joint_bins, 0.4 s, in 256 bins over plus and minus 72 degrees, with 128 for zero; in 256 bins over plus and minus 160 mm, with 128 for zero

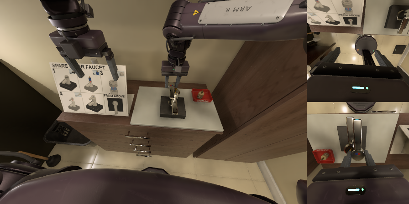R joints 128 6 -121 80 -72 42 153, 529 -30 212, 0 0 -100, -12 99 0, 39. L joints -8 146 41 112 -82 59 142, 383 226 356, 0 0 -100, 0 -100 0, 110. Torso joints 704. Base. Camera 131 11 560, 62 8 -78, 13 -99 0

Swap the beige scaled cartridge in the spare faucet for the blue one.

129 133 125 130 129 127 124 69 128 128 128 128 128 128 128 255 128 128 128 128
